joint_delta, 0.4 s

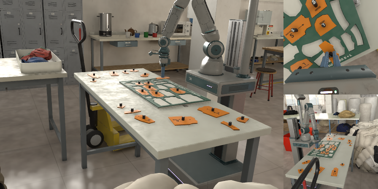R joints 23 20 -11 141 11 20 -17, 323 -171 890, -1 0 -100, -45 -89 0, 13. Torso joints 536. Base. Camera 1275 1430 1329, -43 -85 -30, -90 44 4

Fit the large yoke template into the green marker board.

R567550519486515462445487 B500500500
